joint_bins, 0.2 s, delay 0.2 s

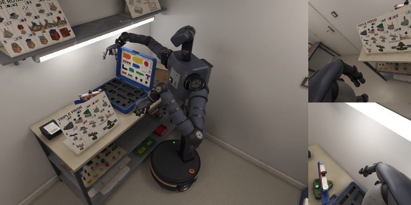R joints 81 89 -55 120 68 -87 74, 473 -439 448, 22 16 -96, 75 -66 6, 96, tips 15 -12 123, 24 104 125, 6 105 125, -10 40 66, -22 39 60. L joints 57 53 -31 133 69 -100 41, 437 202 389, -1 0 -100, -94 34 1, 21, tips 15 -29 125, 24 -65 125, 7 -65 125, -10 -41 66, -21 -39 60. Torso joints 846. Base. Camera 726 1015 1192, -31 -70 -64, -92 39 2

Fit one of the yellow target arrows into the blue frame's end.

128 129 128 128 128 129 127 254 128 128 128 128 128 128 128 128 128 128 128 128 128 128 128 129 127 127 128 128 127 129 57 128 128 128 128 128 128 128 128 128 128 128 128 128 128 128 128 128 128 123
